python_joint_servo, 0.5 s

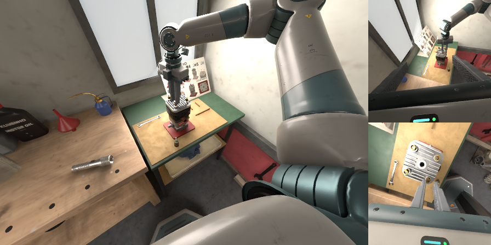R joints 119 36 -115 103 -69 78 127, 594 -197 279, 0 0 -100, -92 -39 0, 21. L joints 99 53 -32 113 -69 89 18, 488 203 650, 47 -71 -52, -84 -55 -1, 128. Torso joints 719. Base. Head -24 47. Camera 128 -32 644, 62 -28 -73, -41 -91 0
right.servo_j([2.073, 0.634, -2.011, 1.805, -1.209, 1.363, 2.219])
right.gripper.move(0.021)
left.servo_j([1.736, 0.923, -0.555, 1.981, -1.205, 1.546, 0.320])
left.gripper.move(0.128)
torso.move(0.719)
base.move(0.000, 0.000, 0.000)
head.move(-0.427, 0.817)

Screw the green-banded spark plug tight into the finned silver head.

right.servo_j([2.060, 0.657, -1.899, 1.957, -1.226, 1.414, 1.569])
right.gripper.move(0.025)
